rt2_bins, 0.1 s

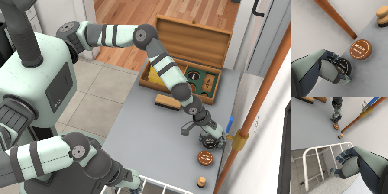R 459 -234 174, -18 -10 -98, 86 47 -21, 30, tips 13 18 105, 17 61 106, 3 61 105, -11 61 102. L 668 95 21, -1 1 -100, -100 1 1, 53, tips 13 -5 105, 17 -71 105, 3 -71 105, -10 -71 102. Base. Camera 632 -554 1049, -20 59 -78, 94 34 1

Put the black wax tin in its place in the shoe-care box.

0 128 128 128 128 128 128 157 128 128 128 128 128 128 128 128 128 128 128 128 128 128 128 128 128 128 136 128 129 128 128 126 128 128 125 128 128 129 128 128 128 128
